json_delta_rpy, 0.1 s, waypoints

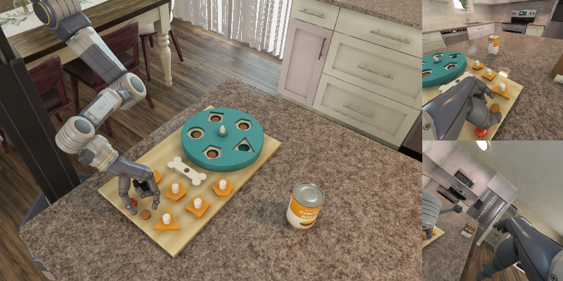R 484 -102 238, 65 17 -74, 72 19 67, 96, tips 15 -12 123, 21 106 124, 4 106 125, -13 107 122, -28 104 102. L 617 133 46, 53 -20 -82, -36 -93 0, 20, tips 15 -22 124, 15 -71 125, 7 -44 74, -10 -40 66, -21 -39 59. Base. Camera 1063 -6 720, -55 43 -71, 62 79 0

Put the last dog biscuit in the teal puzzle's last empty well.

{"right": {"position": {"x": 0.3, "y": 0.0, "z": 0.3}, "rotation": {"roll": -0.1, "pitch": 0.7, "yaw": -0.1}}, "left": {"position": {"x": 0.2, "y": -0.4, "z": -18.5}, "rotation": {"roll": -0.2, "pitch": -0.1, "yaw": 0.4}, "grip": 0.22, "thumb": {"thumb_x": -0.1, "thumb_y": -0.1, "thumb_z": 0.0}, "index": {"index_x": -0.1, "index_y": 0.4, "index_z": 0.0}, "middle": {"middle_x": -0.1, "middle_y": -0.3, "middle_z": -0.3}, "ring": {"ring_x": 0.0, "ring_y": -0.1, "ring_z": -0.4}, "little": {"little_x": 0.3, "little_y": -0.1, "little_z": 0.0}}, "base": {"forward": -0.6, "left": -0.1, "turn_left": 0.0}}
